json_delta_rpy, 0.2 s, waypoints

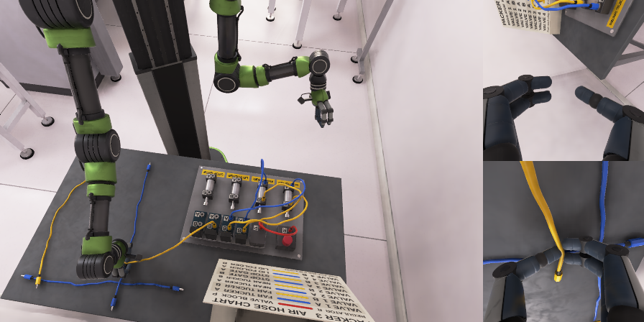R 529 -373 17, 11 -6 -99, 88 -46 12, 0, tips 0 -11 130, 12 6 131, -12 7 131. L 383 479 245, 87 -17 -47, -44 21 -88, 31, tips 0 24 129, 12 -24 130, -12 -24 130. Base. Camera 849 -86 1073, -46 22 -86, 39 92 2

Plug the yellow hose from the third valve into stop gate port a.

{"right": {"position": {"x": -29.4, "y": 2.8, "z": -3.3}, "rotation": {"roll": 1.8, "pitch": 3.4, "yaw": -3.0}, "thumb": {"thumb_x": 0.0, "thumb_y": 10.0, "thumb_z": -5.9}, "index": {"index_x": 0.0, "index_y": -6.9, "index_z": -4.4}, "middle": {"middle_x": 0.0, "middle_y": -6.1, "middle_z": -3.4}}, "left": {"position": {"x": 0.4, "y": 0.0, "z": -0.1}, "grip": 0.25, "thumb": {"thumb_x": 0.0, "thumb_y": 0.1, "thumb_z": 0.2}, "index": {"index_x": 0.0, "index_y": -0.3, "index_z": 0.1}, "middle": {"middle_x": 0.0, "middle_y": -0.3, "middle_z": 0.1}}}
